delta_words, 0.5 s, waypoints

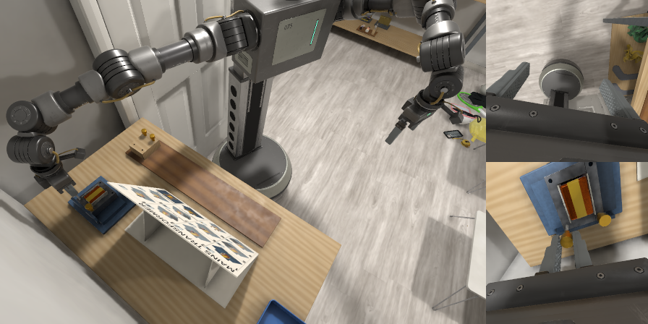R -491 771 405, 0 100 0, 74 0 -67, 19. L 559 621 572, 0 100 0, -84 0 -55, 110. Base. Camera 901, 5 82 57, 100 -7 0

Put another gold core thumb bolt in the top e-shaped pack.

R right 1 down 19 ccw 33 close 19 L right 0 B500500500
